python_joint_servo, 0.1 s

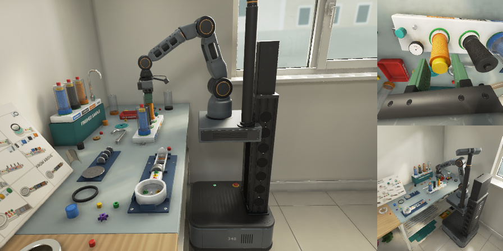R joints -15 9 114 0 57 -1, 437 100 152, 0 1 -100, -26 97 0, 41. Torso joints 444. Base. Camera 166 1244 427, 5 -94 -35, -100 -4 -4
arm.servo_j([-0.256, 0.159, 1.982, 0.006, 0.995, -0.010])
arm.gripper.move(0.041)
torso.move(0.444)
base.move(0.000, 0.000, 0.000)

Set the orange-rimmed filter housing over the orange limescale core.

arm.servo_j([-0.235, 0.153, 1.947, 0.006, 1.035, -0.005])
arm.gripper.move(0.079)
